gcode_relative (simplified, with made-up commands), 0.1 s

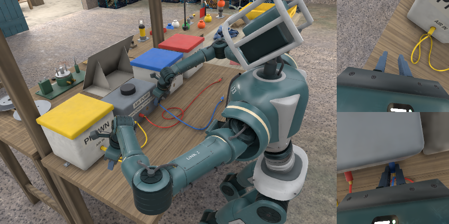R 605 -129 57, 40 0 -91, 0 -100 0, 14. L 454 374 130, 36 11 -93, 31 -95 1, 30. Base. Camera -108 785 816, 47 -66 -58, -84 -53 -7

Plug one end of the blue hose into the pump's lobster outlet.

T1 G91 G1 X0.0 Y0.0 Z0.0 A0.0 B0.0 C0.0 S30.4
